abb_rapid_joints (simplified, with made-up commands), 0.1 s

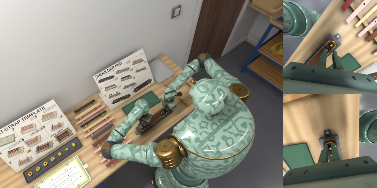R joints 90 23 -114 113 -130 81 -18, 363 -73 44, 0 0 -100, -100 1 0, 11. L joints 65 41 -76 124 108 -119 -122, 363 151 99, -1 0 -100, 87 49 -1, 18. Torso joints 351. Base. Camera -77 474 1277, 44 -32 -84, -62 -78 -3
T_ROB_R: MoveAbsJ [89.8,22.8,-113.9,112.5,-129.7,81.0,-18.5], v10, fine, tool0;
T_ROB_R: g_MoveTo 11.5;
T_ROB_L: MoveAbsJ [65.5,41.4,-76.3,123.6,107.7,-118.8,-122.2], v10, fine, tool0;
T_ROB_L: g_MoveTo 18.0;
Set_torso [351.5];
Set_base [0.0,0.0,0.0];

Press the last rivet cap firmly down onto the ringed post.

T_ROB_R: MoveAbsJ [89.8,22.8,-113.9,112.6,-129.8,81.0,-18.3], v10, fine, tool0;
T_ROB_R: g_MoveTo 8.4;
